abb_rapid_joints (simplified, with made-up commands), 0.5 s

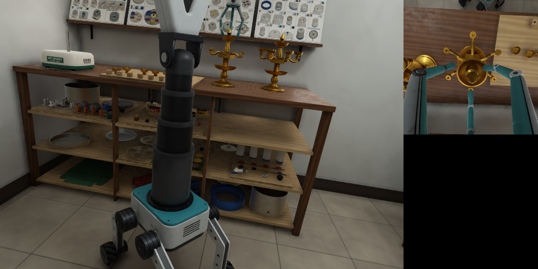R joints 32 117 -39 95 -68 83 157, 322 -603 1091, 0 0 -100, 98 18 0, 83, tips 0 -51 201, 33 21 200, -46 27 201. Torso joints 378. Base. Camera -734 568 1016, 68 -66 -33, -67 -74 10
MoveAbsJ [32.1,117.2,-39.1,94.5,-67.8,83.2,156.8], v10, fine, tool0;
g_MoveTo 83.4;
Set_thumb [0.0,-51.3,201.1];
Set_index [33.4,21.2,199.9];
Set_middle [-46.0,26.8,201.3];
Set_torso [378.0];
Set_base [0.0,0.0,0.0];

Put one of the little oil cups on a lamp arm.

MoveAbsJ [28.0,116.0,-29.4,95.0,-67.6,87.4,158.4], v80, fine, tool0;
g_MoveTo 62.7;
Set_thumb [0.0,-37.8,200.0];
Set_index [32.4,18.7,199.2];
Set_middle [-31.8,18.2,200.1];
Set_base [-0.1,0.1,0.0];
